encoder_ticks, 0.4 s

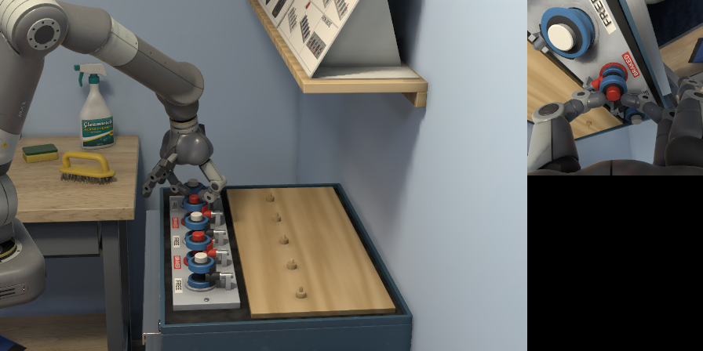R joints 64 21 77 120 -34 52 -115, 531 63 77, 17 15 -97, -56 83 2, 23, tips 0 -27 158, 30 109 169, 0 20 161, -30 109 169. Torso joints 743. Base. Camera -168 -1582 799, 44 83 -35, 89 -46 2
2776,2288,2923,3413,1664,2643,740,23,0,-27,158,30,109,169,0,20,161,-30,109,169,743,0,0,2048

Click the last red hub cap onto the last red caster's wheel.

2899,2242,3035,3403,1716,2698,672,67,0,-51,173,30,122,159,0,49,177,-30,122,159,743,0,0,2048
